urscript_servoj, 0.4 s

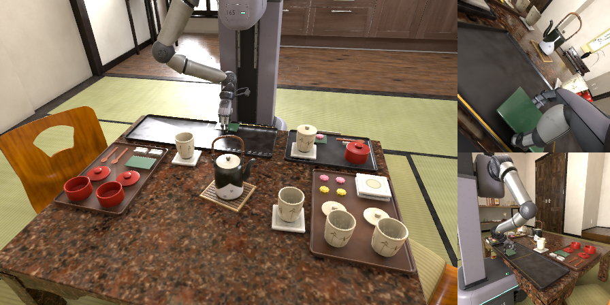R joints 20 35 60 107 -32 85 -59, 136 -46 350, 0 0 -100, 100 1 0, 59, tips 13 3 105, 20 75 105, 5 75 105, -9 36 47. Torso joints 525. Base. Camera 1190 265 996, -78 -23 -58, -26 96 -3
servoj([0.3542, 0.6056, 1.0478, 1.8705, -0.5528, 1.4857, -1.0258])
rq_move(67)
set_thumb([0.013, 0.003, 0.105])
set_index([0.020, 0.075, 0.105])
set_middle([0.005, 0.075, 0.105])
set_ring([-0.009, 0.036, 0.047])
set_torso([0.525])
set_base([0.000, 0.000, 0.0000])

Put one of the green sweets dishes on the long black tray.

servoj([0.3503, 0.5893, 1.0474, 1.8303, -0.5494, 1.4661, -1.0100])
rq_move(69)
set_thumb([0.013, 0.002, 0.105])
set_index([0.020, 0.076, 0.105])
set_middle([0.005, 0.076, 0.105])
